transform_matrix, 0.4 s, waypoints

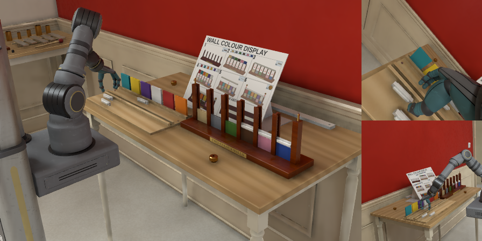R 410 360 845, 0 0 -100, 100 3 0, 46, tips 13 10 104, 18 68 106, 4 69 105. Base. Camera -429 -1206 1461, 56 72 -41, 78 -63 -5
matrix: -0.031 1.000 -0.001 0.410 1.000 0.031 0.001 0.360 0.001 -0.001 -1.000 0.845; gripper: 0.046; thumb: 0.013 0.010 0.104; index: 0.018 0.068 0.106; middle: 0.004 0.069 0.105
base: 0.000 0.000 0.000

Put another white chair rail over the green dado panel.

matrix: -0.040 0.999 -0.001 0.405 0.999 0.040 0.000 0.377 0.000 -0.001 -1.000 0.830; gripper: 0.032; thumb: 0.013 0.016 0.104; index: 0.018 0.062 0.106; middle: 0.004 0.062 0.105
